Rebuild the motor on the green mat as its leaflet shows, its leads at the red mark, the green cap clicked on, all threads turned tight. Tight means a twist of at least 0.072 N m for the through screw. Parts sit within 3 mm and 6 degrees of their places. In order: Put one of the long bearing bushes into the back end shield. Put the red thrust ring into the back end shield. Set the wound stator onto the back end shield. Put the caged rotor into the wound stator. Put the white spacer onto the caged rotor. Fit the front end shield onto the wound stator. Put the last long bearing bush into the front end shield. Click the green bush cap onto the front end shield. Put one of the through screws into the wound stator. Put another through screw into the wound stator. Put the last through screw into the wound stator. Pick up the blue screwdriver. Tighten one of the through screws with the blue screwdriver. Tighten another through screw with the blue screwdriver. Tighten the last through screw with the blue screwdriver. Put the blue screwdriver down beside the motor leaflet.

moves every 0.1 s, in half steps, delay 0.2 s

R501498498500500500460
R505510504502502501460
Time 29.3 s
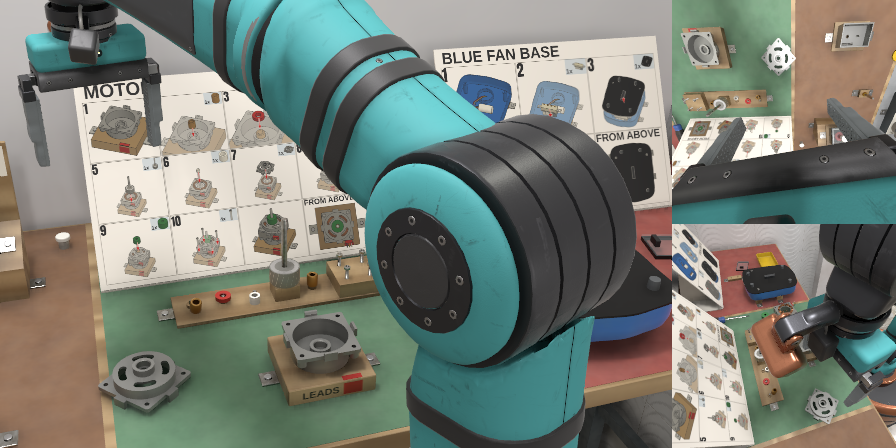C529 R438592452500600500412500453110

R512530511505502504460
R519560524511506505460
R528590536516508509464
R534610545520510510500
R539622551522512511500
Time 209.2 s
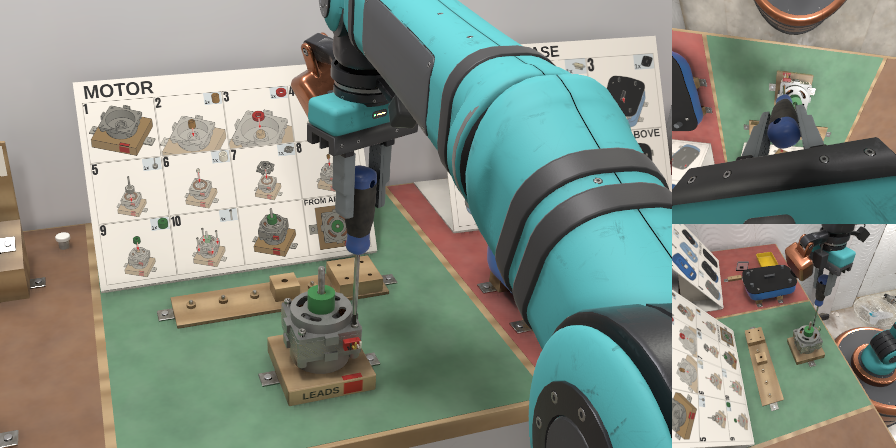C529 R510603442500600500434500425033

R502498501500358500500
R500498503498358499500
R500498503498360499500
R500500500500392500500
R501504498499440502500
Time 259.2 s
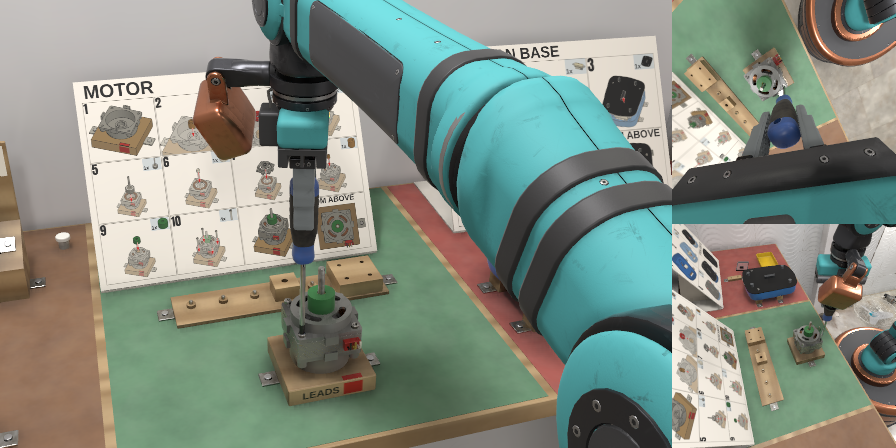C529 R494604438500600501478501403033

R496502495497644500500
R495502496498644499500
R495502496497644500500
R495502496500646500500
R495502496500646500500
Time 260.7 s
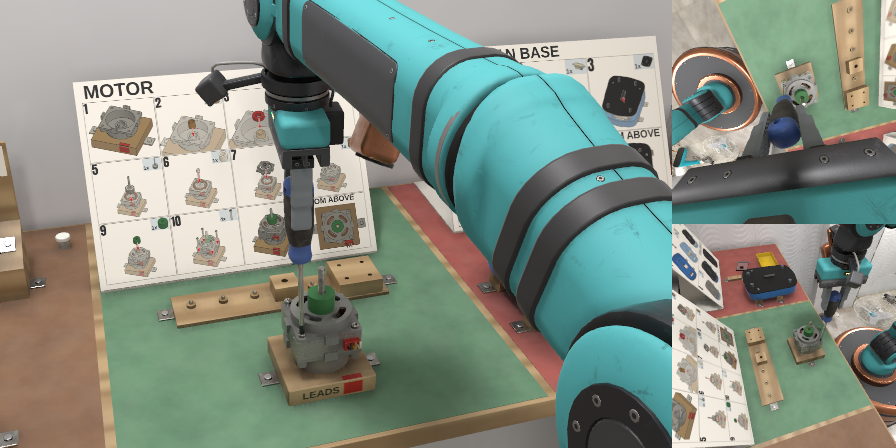C529 R493604438500600500485500599033

R500500497500492500500
R501496496500476500500
R501484496500460500500
R501474496499448502500
R501470496499422502500
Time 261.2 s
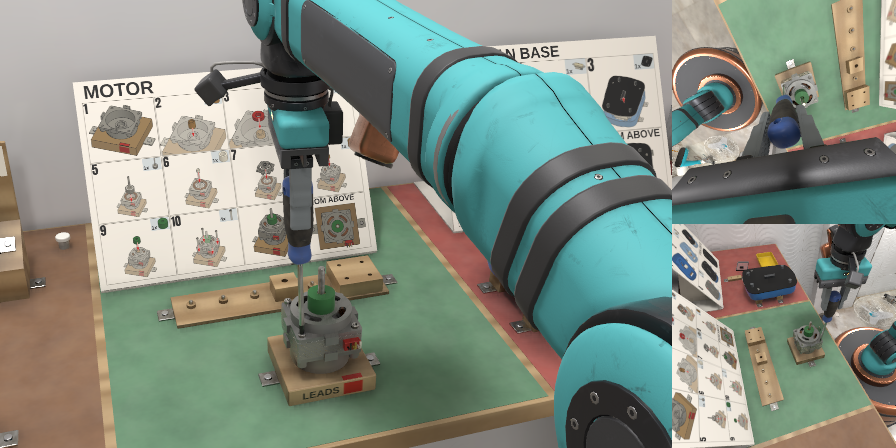C529 R492604438500600500476500597033

R500476497500394500500
R497484500500370500500
R496488505502362501500
R493490510502358501500
R492490514502358501500
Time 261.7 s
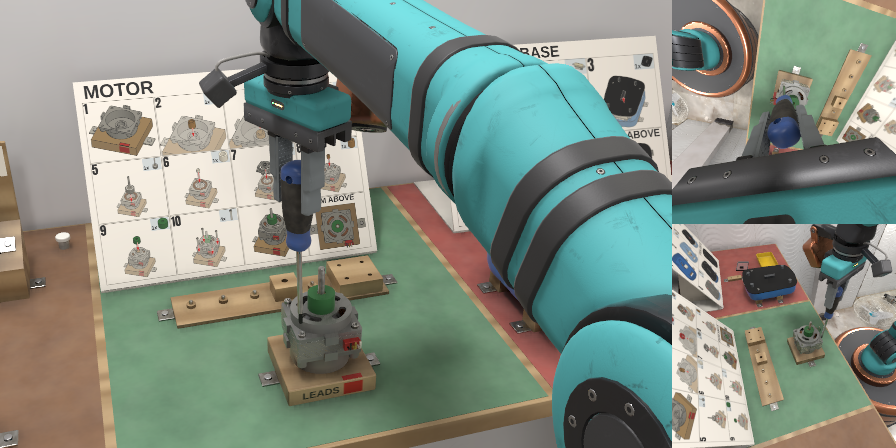C529 R492600438500600500418501557033

R490490517502358501500
R491492523500360500500
R491496526500360500500
R493498527500358500500
R494498528500358500500
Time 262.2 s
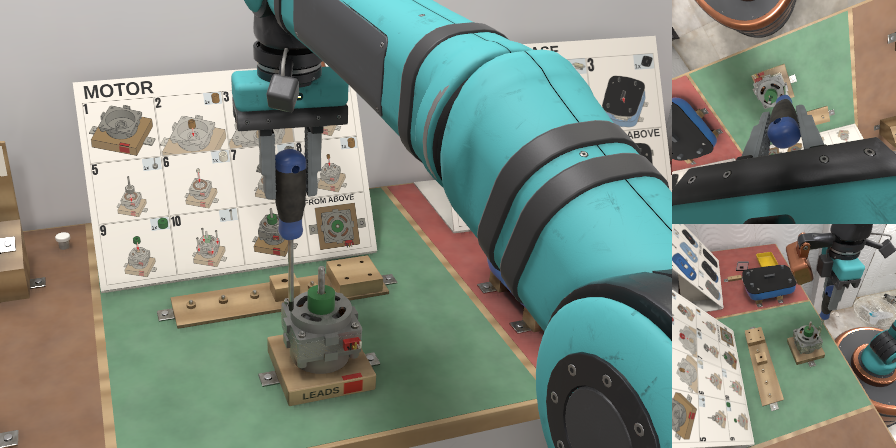C529 R490598442500600500408500461033

R499496529500358500500
R500496530500360500500
R502498531500358500500
R500498530499358502500
R500498527500358500500
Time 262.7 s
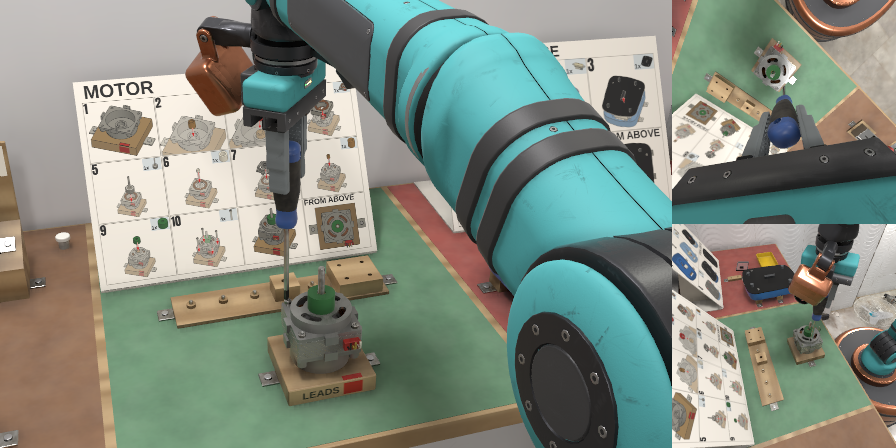C529 R489598449500600500484500401033

R501498523500360500500
R501500518500360500500
R501500513500358500500
R498502509500358500500
R498502503500358500500
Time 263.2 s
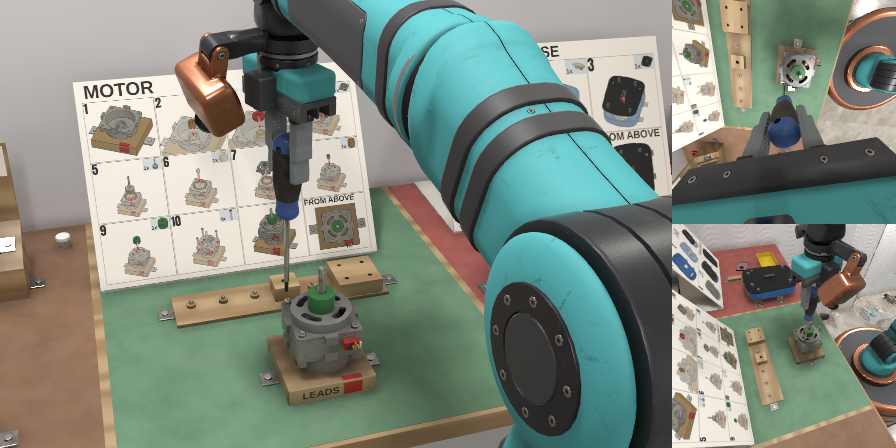C529 R489599454500600500574500433033

R497502500500366500500
R498502499500404497500
R498500499501446498500
hold
hold
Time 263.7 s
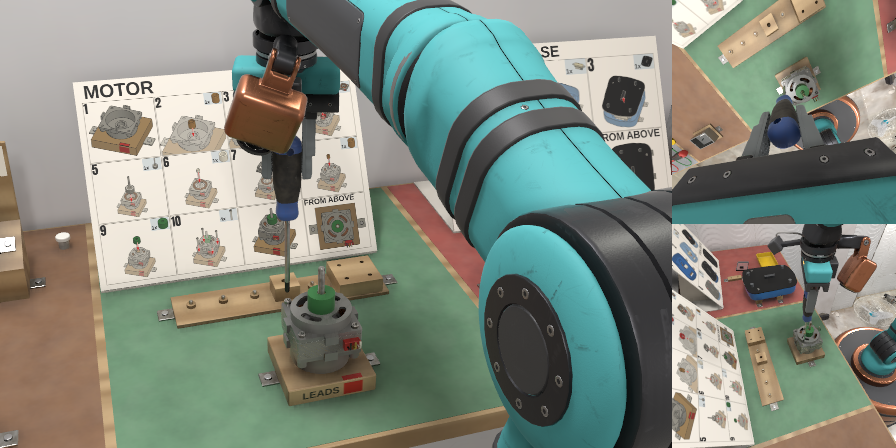C529 R489599454500600500600500508033

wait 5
R503498500
hold
hold
hold
hold
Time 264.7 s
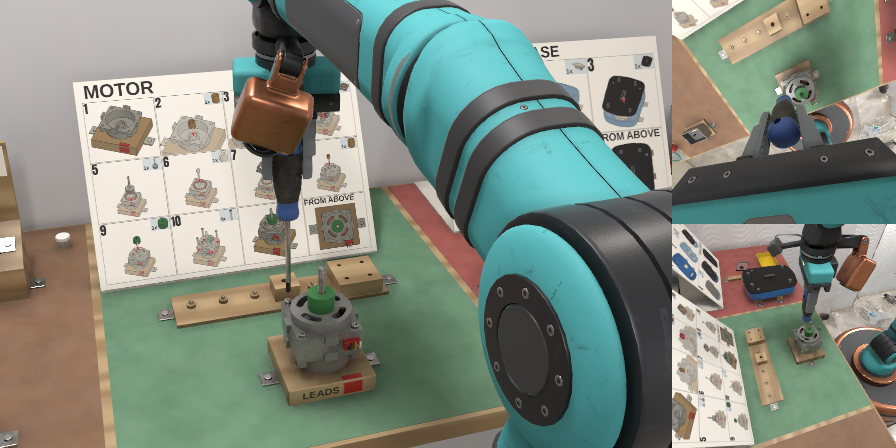C529 R489600455500600500599500510033

R501506498500498500500
R501514498
R501520498
R501520498500508500500
R502512497500546500500
R505506496500590500500
R506502495500624500500
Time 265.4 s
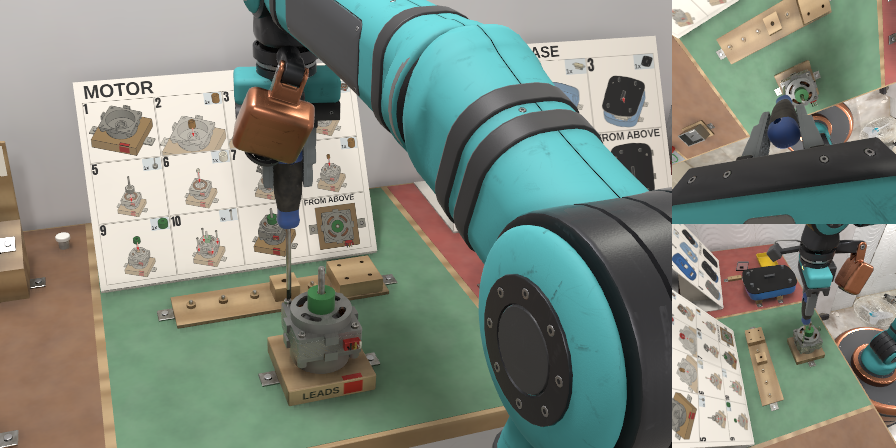C529 R489603455500600500600500509033

R506502495500638500500
R505502494500642500500
R505502494498644499500
R504502491498644499500
R503502490500644500500
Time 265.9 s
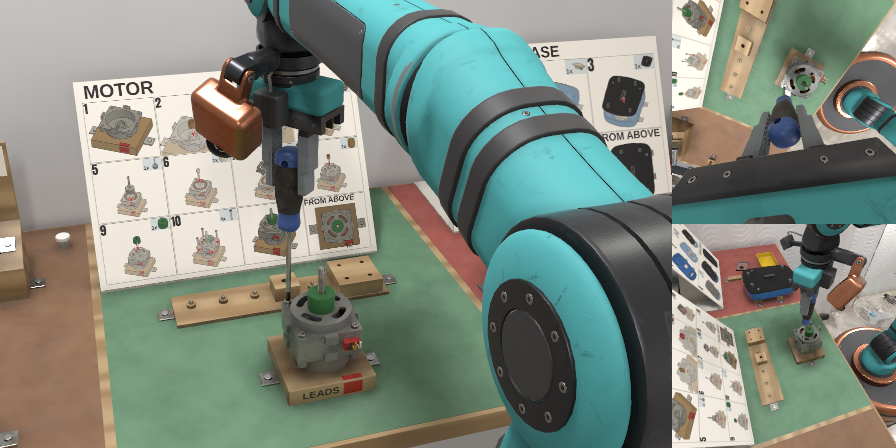C529 R490603454500600501572501430033

R503502490500644500500
R500502490500644500500
R499502492497642500500
R496502492498642499500
R496502492498642499500
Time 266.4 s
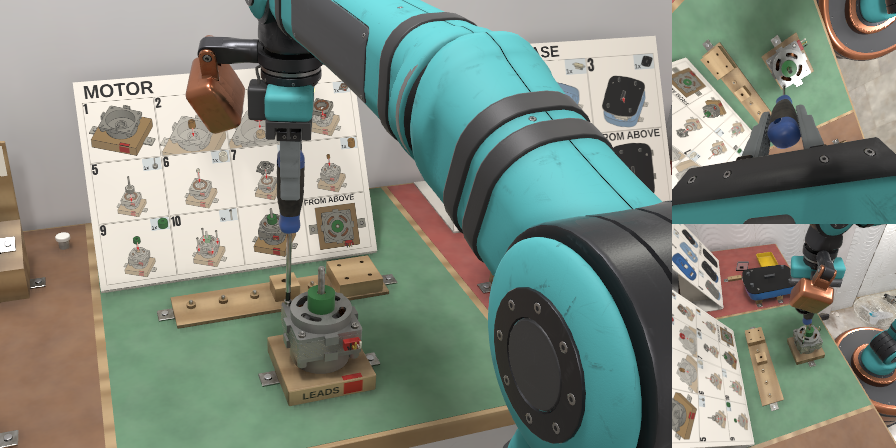C529 R490603453499600501479501402033

R495502494498644499500
R494502495497644500500
R495502496497644500500
R494502498497644500500
R494502498499644502500
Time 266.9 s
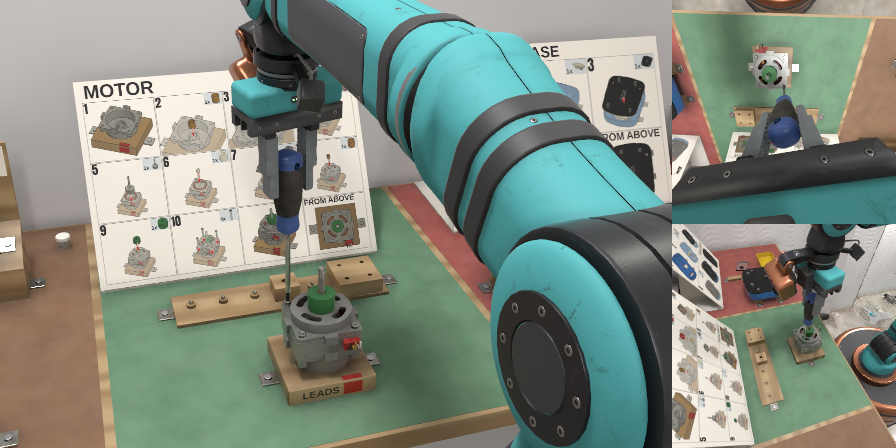C529 R489603452500600501406500466033

R493502500500644500500
R494502501500644500500
R496502502499644502500
R498502503499644502500
R499502504499644502500
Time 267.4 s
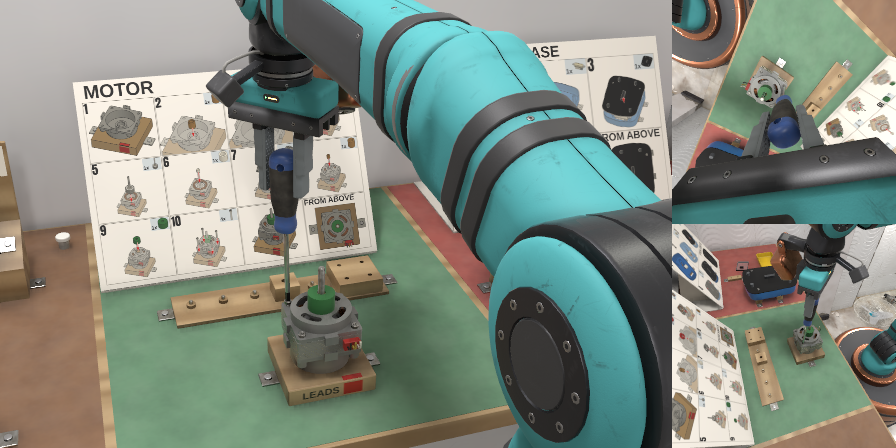C529 R488603453500600501422500562033

R499502504500642500500
R499502504500642500500
R502502504500644500500
R503502502500644500500
R505502504499644502500
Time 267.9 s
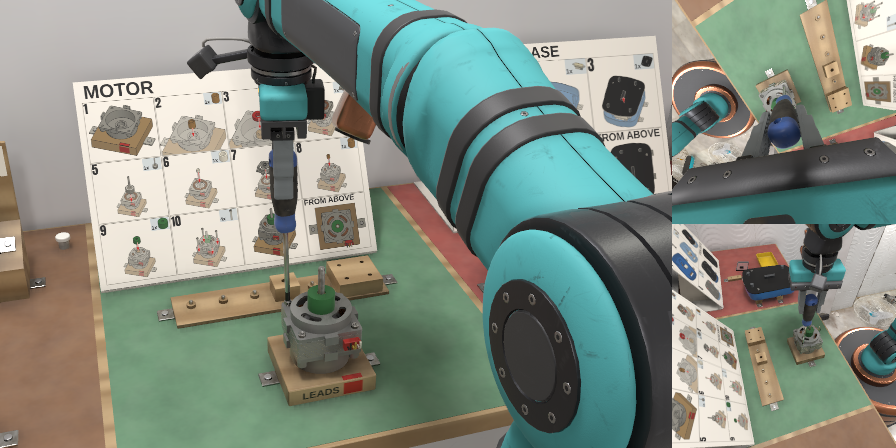C529 R488603454500600501511499599033

R506502502500622500500
R504502501500580500500
R503502500500538500500
hold
hold
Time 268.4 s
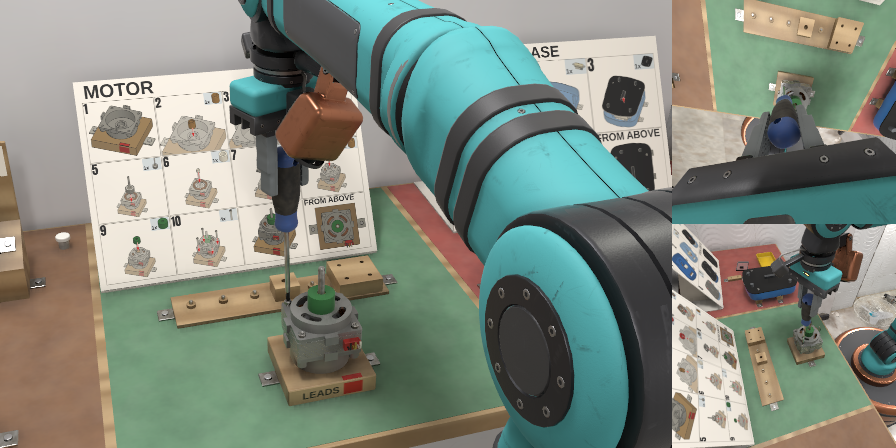C529 R488603455500600500581500559033

hold
R501498498
R500494497500494500500
R500494497500456500500
R498492496500412500500
R496494495500376500500
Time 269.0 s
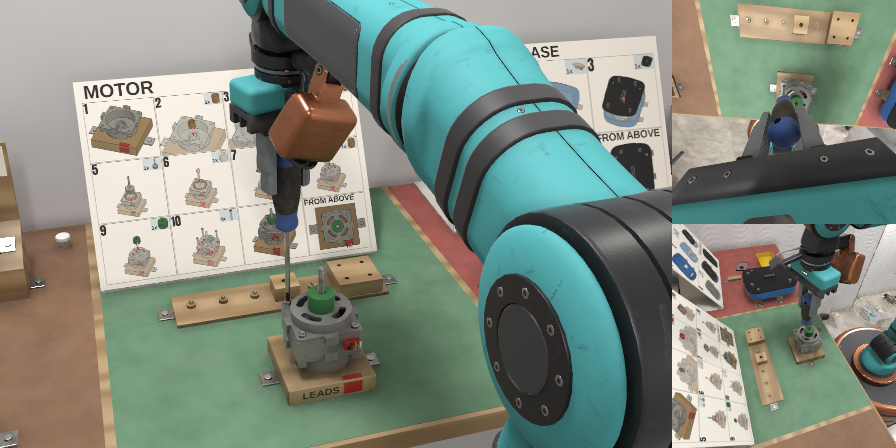C529 R488603455500600500580500561033

R496496492501362498500
R496498492501358498500
R499498492501358498500
R500496493500358500500
R502496491500358500500
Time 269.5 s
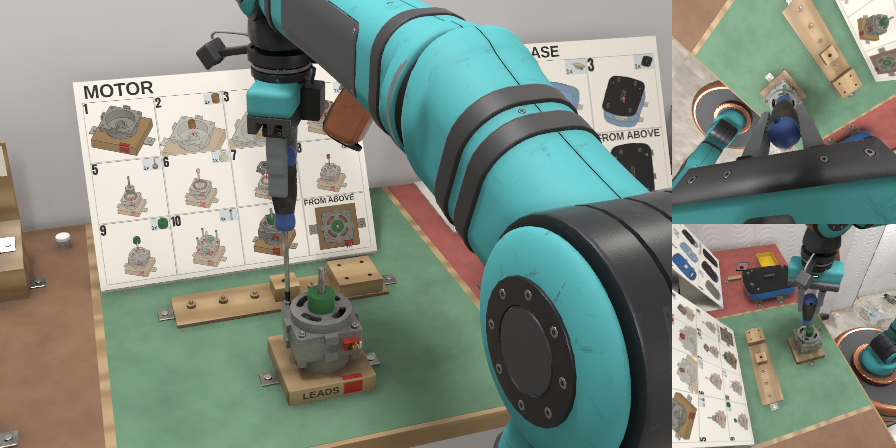C529 R488603454500600500499500600033

R502496491500356500500
R503498492502356501500
R505498494502356501500
R506498495500358500500
R506498495500358500500
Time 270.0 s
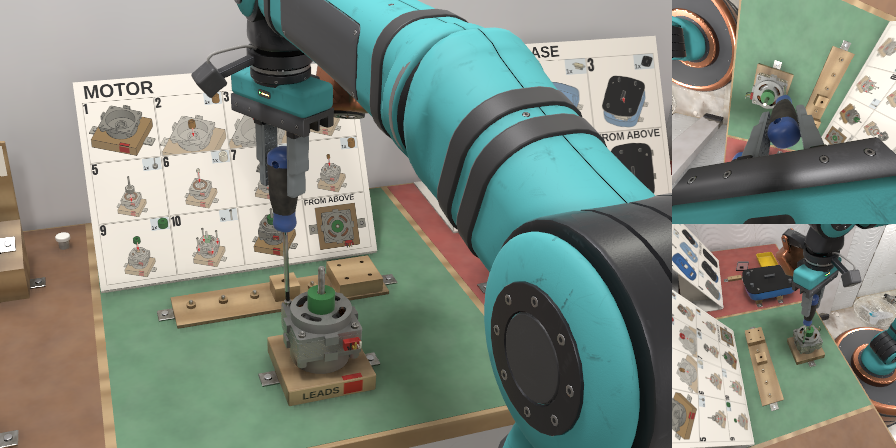C529 R488603453500600500414500551033

R506498495500358500500
R507498498500356500500
R507496498500356500500
R507498500500356500500
R506498502500358500500
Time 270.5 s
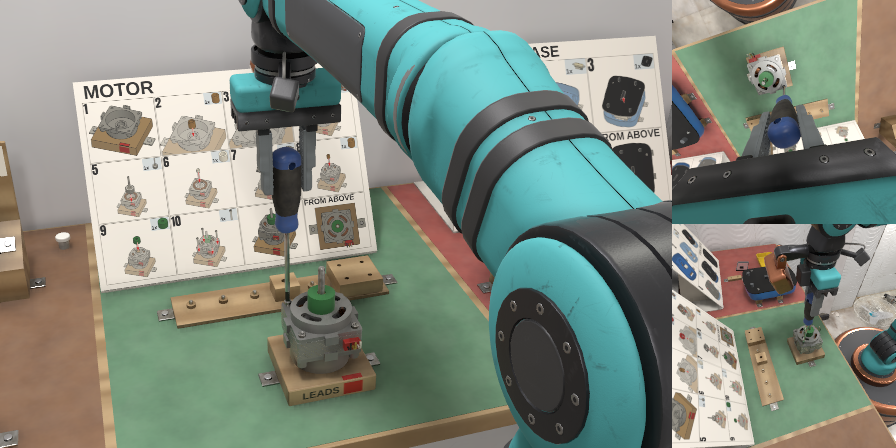C529 R489603452500600500411500454033

R506498502500358500500
R505498504500358500500
R505498504500356500500
R502498504498356499500
R502496504498356499500
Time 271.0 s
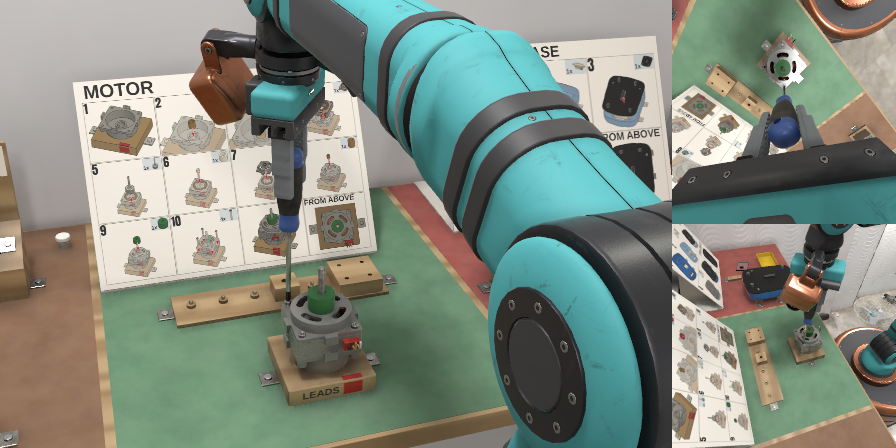C529 R490603453500600501492501400033

R499496504498360499500
R500500503498394499500
R500506500
R500506497500514500500
R502506494500576500500
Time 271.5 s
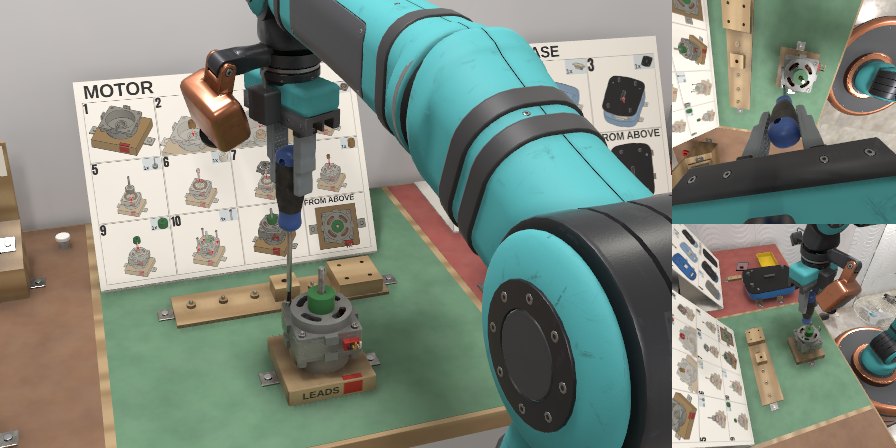C529 R490603454500600500570500429033

R503504492498620499500
R502502491498638499500
R502502491498642499500
R500502490498644499500
R499502492498644499500
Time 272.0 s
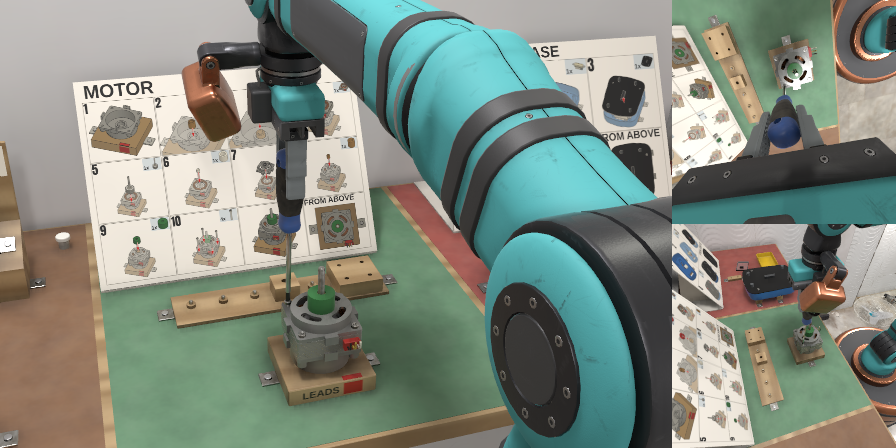C529 R490603453500600500506500400033

R497502490498646499500
R496502492498646499500
R495502494498646499500
R495502494500644500500
R495502496497644500500
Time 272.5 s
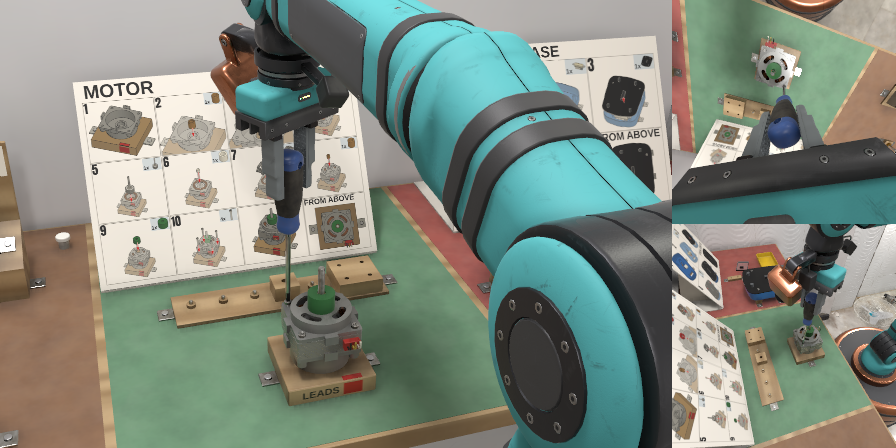C529 R489603452500600501418500442033

R494502498499644502500
R494502498497646500500
R494502501498646499500
R494502501498646499500
R496502502500646500500
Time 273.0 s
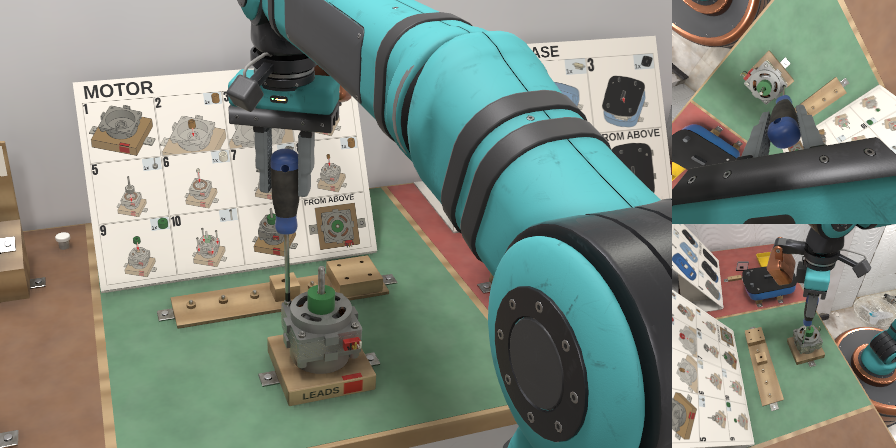C529 R488603452500600500408500539033

R498502503500644500500
R499502504500644500500
R499502504500644500500
R502502504500646500500
R502502504500646500500
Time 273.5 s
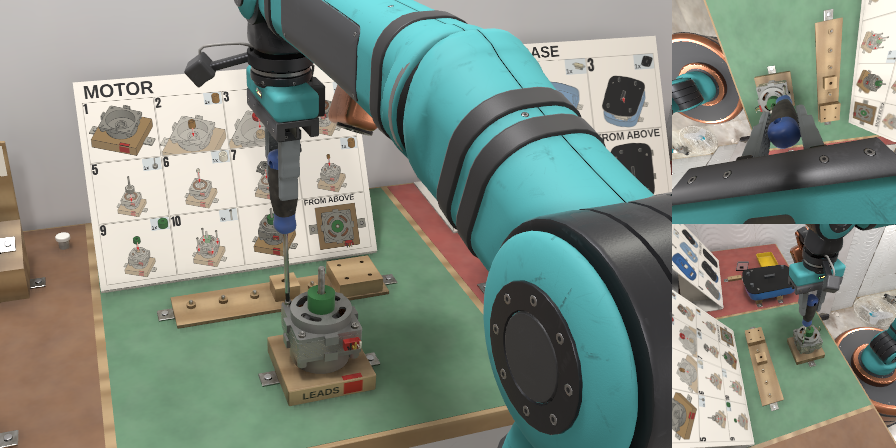C529 R488603454500600500484500599033

R505502504500646500500
R505502504500644500500
R506502502500616500500
R504502501500574500500
hold
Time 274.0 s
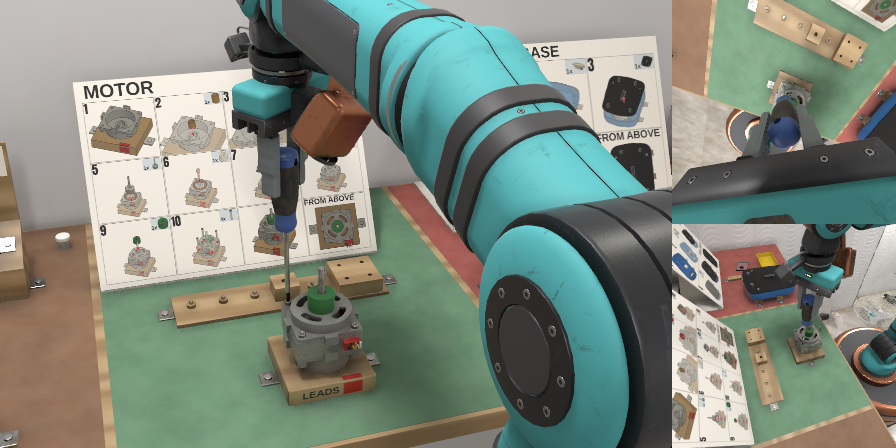C529 R488603455500600500574500567033

R501502498
hold
hold
R501498498
R501494498500492500500
R500494497500456500500
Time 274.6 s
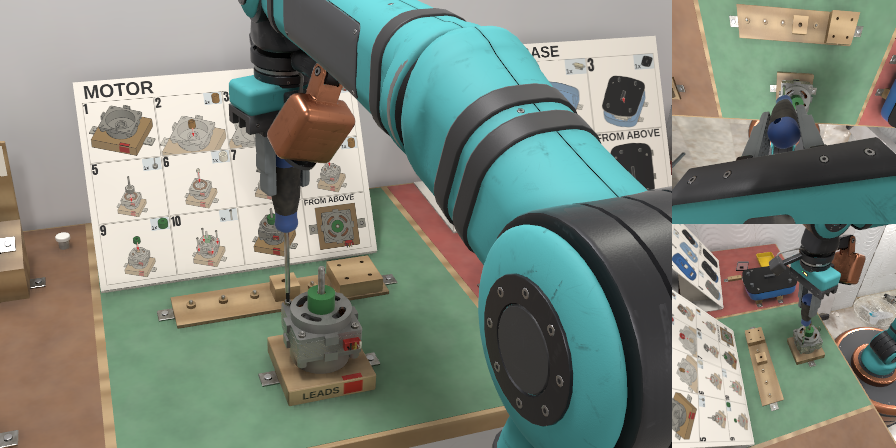C529 R488603455500600500583500556033

R498492496500412500500
R498494493500376500500
R496496492500360500500
R496498492500358500500
R499498492501358498500
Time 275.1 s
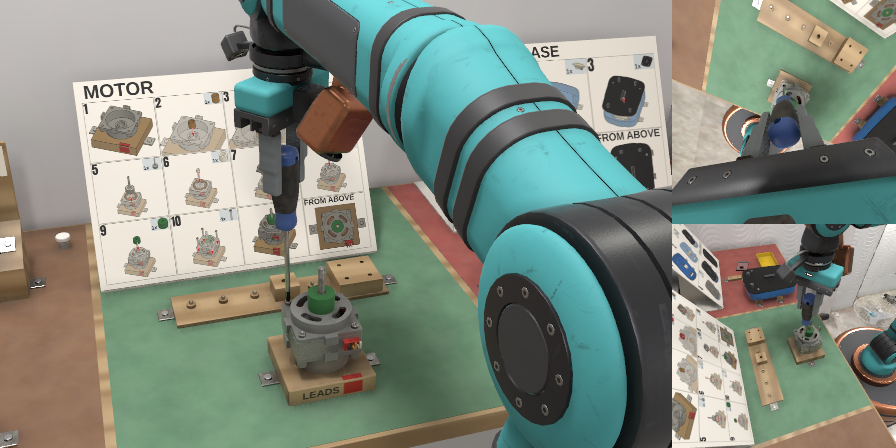C529 R488603454500600500538500592033

R499496492501358498500
R502496491502356501500
R502496491500356500500
R503498492500356500500
R505498494500358500500
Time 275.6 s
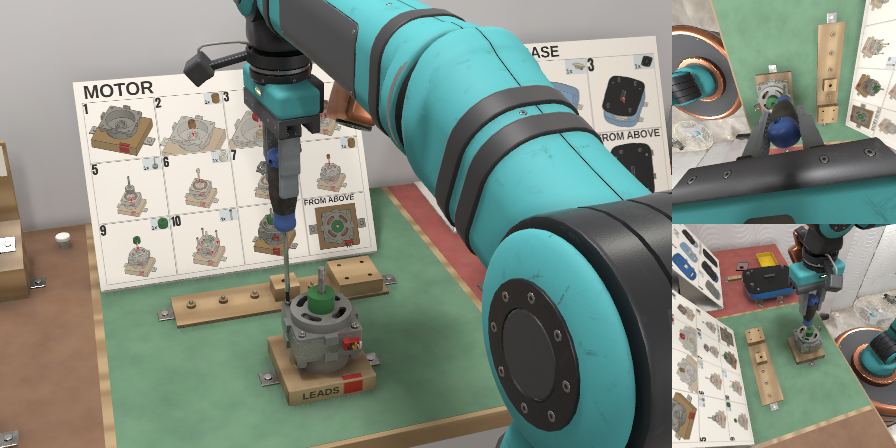C529 R488603453500600500442500581033

R506498495500358500500
R506498495500358500500
R508498496502356501500
R507498498502356501500
R508498499499356502500
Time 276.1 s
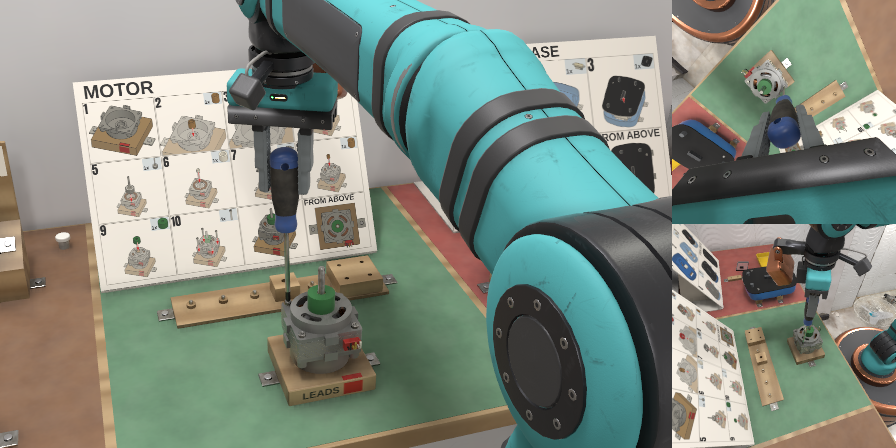C529 R489603452501600500400501493033

R507498500500358500500
R506498502500358500500
R506496502500358500500
R505496504500356500500
R502496504498356499500
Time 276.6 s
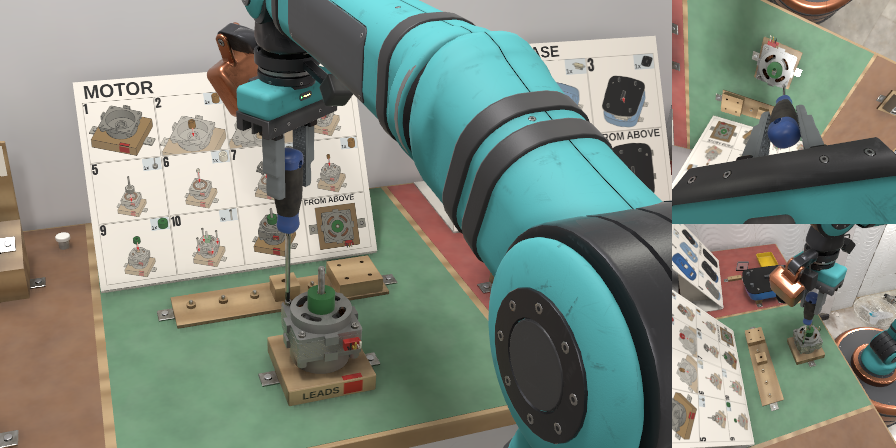C529 R490603453500600501453501412033

R502498504498356499500
R500498503498358499500
R500498503500360500500
R500500503500394500500
R500506500
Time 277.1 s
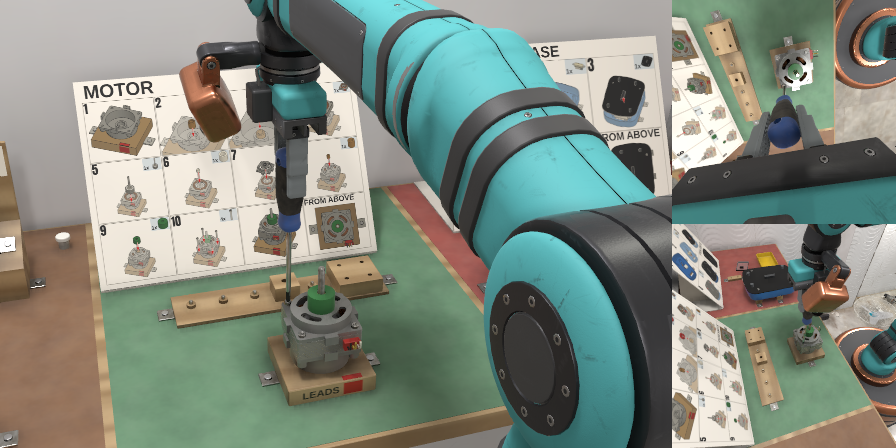C529 R490603454500600500550500414033

R501506498498512499500
R502504494498574499500
R503504492497620500500
R502502491497640500500
R500502490498644499500
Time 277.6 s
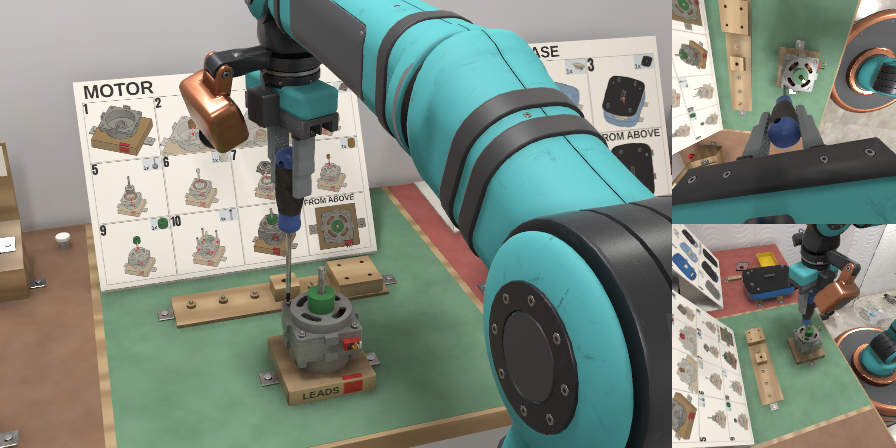C529 R490603454500600500545500411033

R497502490498644499500
R497502490498644499500
R497502490500646500500
R496502492499646502500
R495502494500646500500
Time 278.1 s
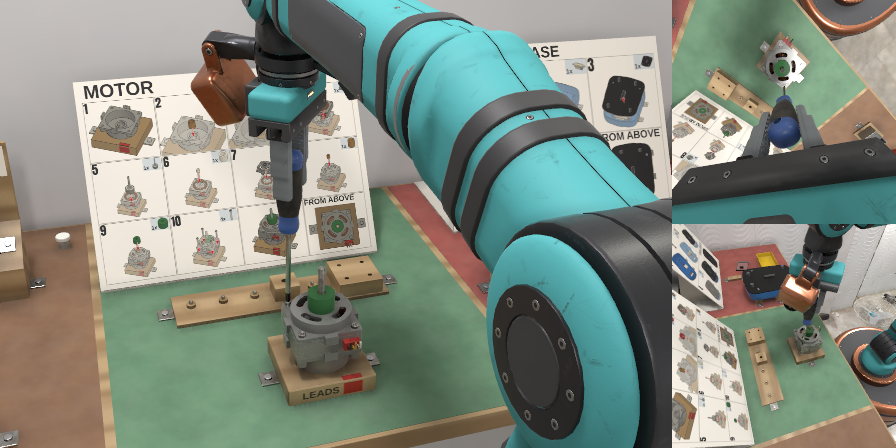C529 R490603453500600500448500414033

R494502495499644502500
R494502498500644500500
R494502498500644500500
R493502500500646500500
R494502501500646500500
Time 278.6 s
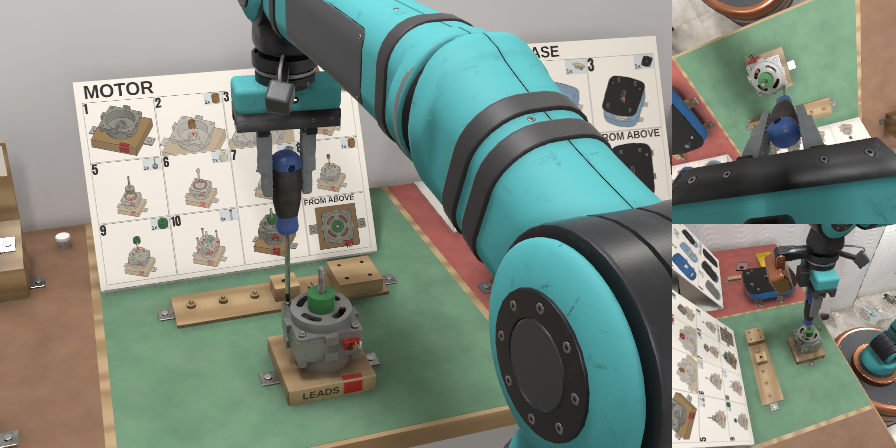C529 R489603452500600500400500499033

R496502502500646500500
R498502503500646500500
R498502503500646500500
R499502504500646500500
R499502504500644500500
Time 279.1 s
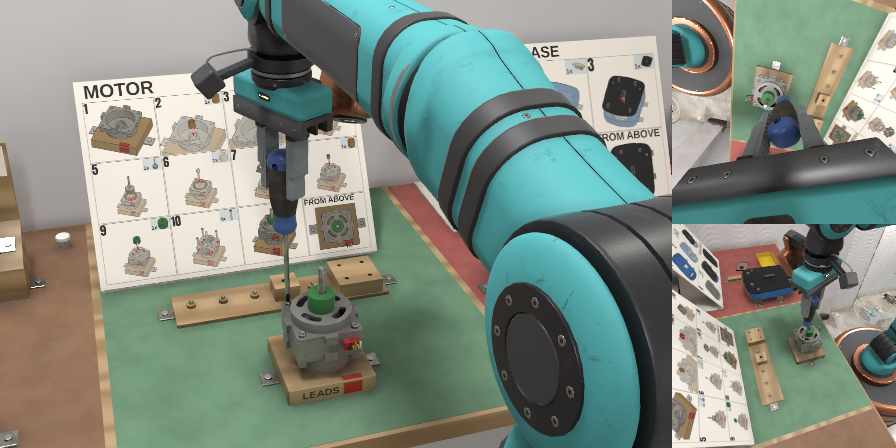C529 R488603453500600500447500585033

R502502504500644500500
R502502504500644500500
R505502504500646500500
R505502504498646499500
R506502502498618499500
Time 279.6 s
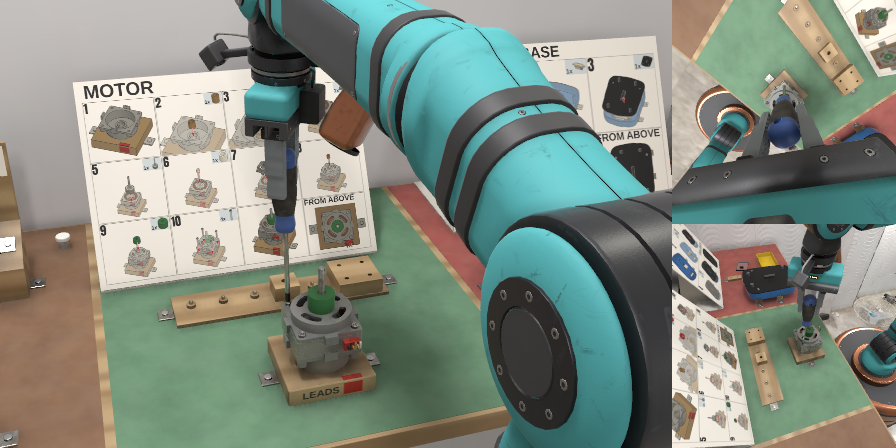C529 R488603454500600500544500590033

R504502501498574499500
hold
hold
hold
hold
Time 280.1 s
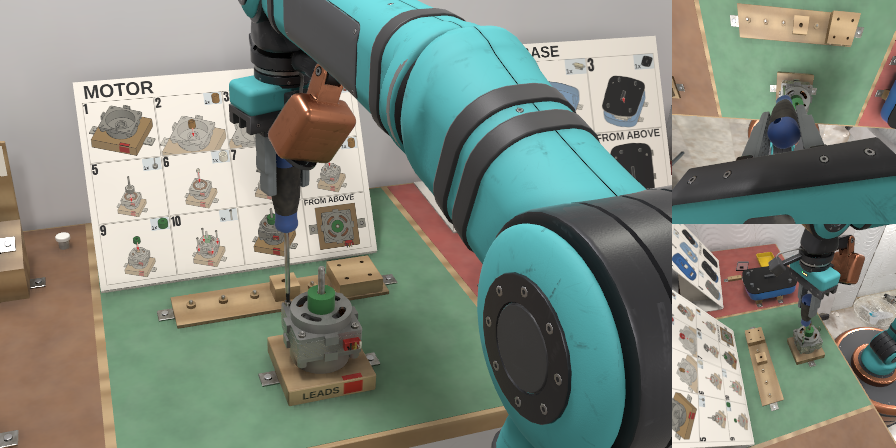C529 R488603455500600500583500556033

R501498496
R500494497500494500500
R498494496500456500500
R498492496500412500500
R498494493500376500500
R498496493500360500500
R498498493500356500500
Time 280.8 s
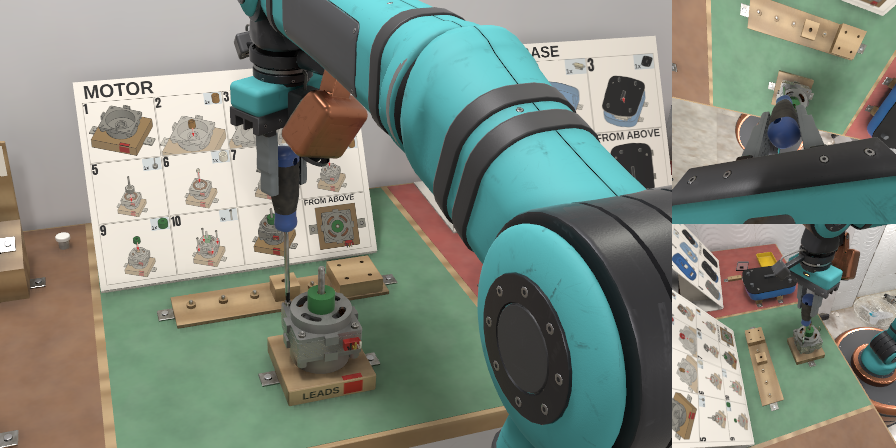C529 R488603454500600500556500583033

R499498492500356500500
R499498492503358500500
R502496491502358501500
R502496491502358501500
R503496492500358500500
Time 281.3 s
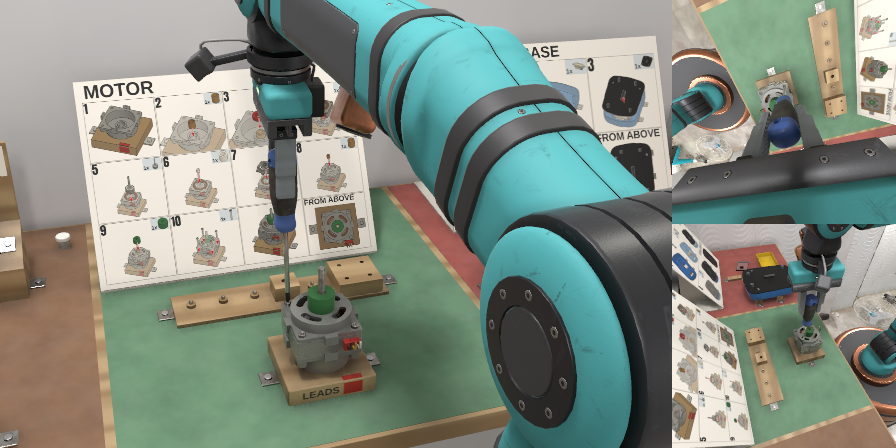C529 R488603453500600500459500591033

R505498494500356500500
R505498494500356500500
R506498495502356501500
R508498496502358501500
R508496496502358501500
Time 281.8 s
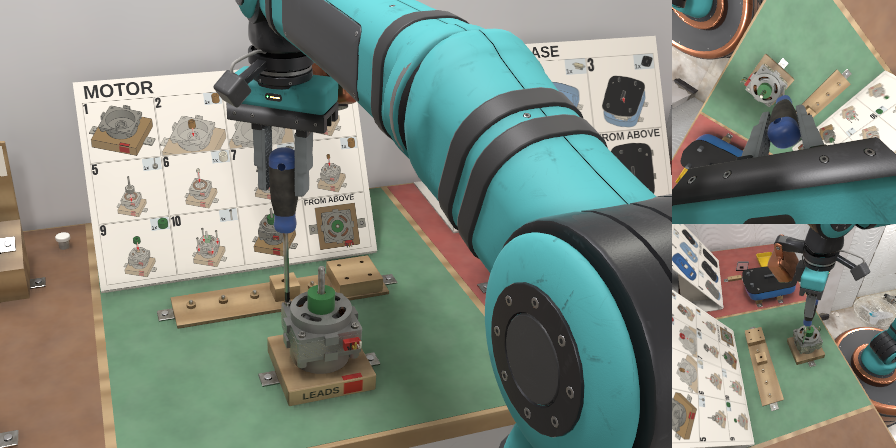C529 R488603452500600500401500513033

R508498499500358500500
R507498500500356500500
R506498502500356500500
R505498504500356500500
R505496504500358500500
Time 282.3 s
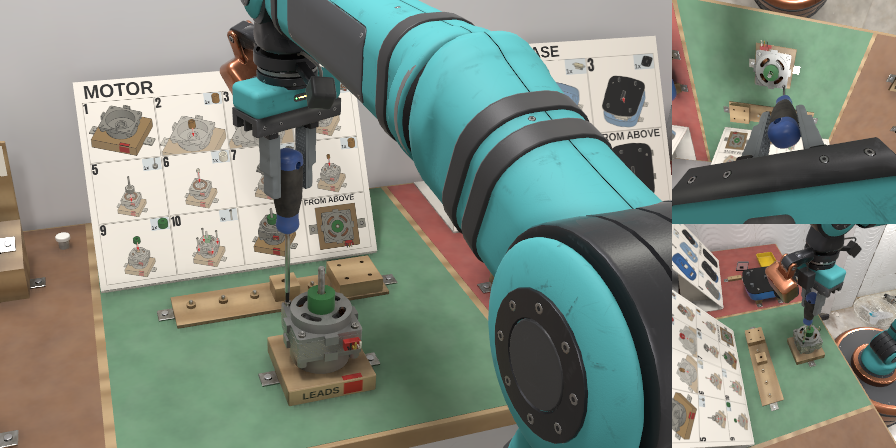C529 R490603452500600500436500423033

R504498505500358500500
R502498504500358500500
R500498503500356500500
R500498503500360500500
R499500502500392500500
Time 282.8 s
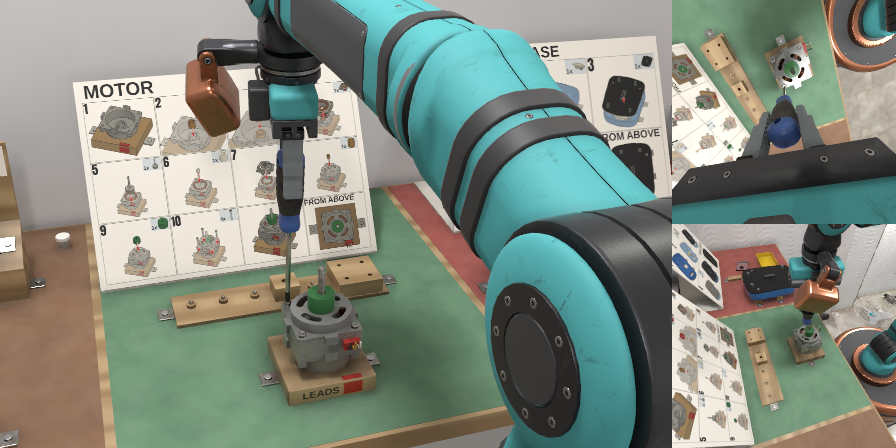C529 R490603454500600500532500405033

R500504500498440499500
R500506497498512499500
R502504494498576499500
R503504492497620500500
R502504491497638500500
